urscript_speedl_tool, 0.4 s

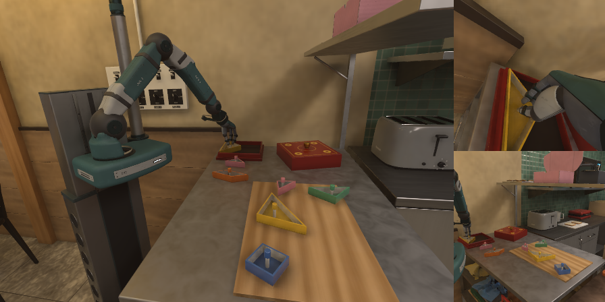R 0 368 1222, 3 100 -2, 68 0 74, 6, tips 15 35 124, 22 54 125, 4 58 125. Base. Camera 431, -1 32 95, 100 4 0

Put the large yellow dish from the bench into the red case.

speedl(in_tool([0.001, -0.002, 0.004, 0.00, 0.00, 0.00]), a=5)
rq_move(241)
set_thumb([-0.004, -0.026, 0.007])
set_index([0.002, 0.015, 0.006])
set_middle([-0.001, 0.014, 0.005])
set_base([0.000, 0.000, 0.000])
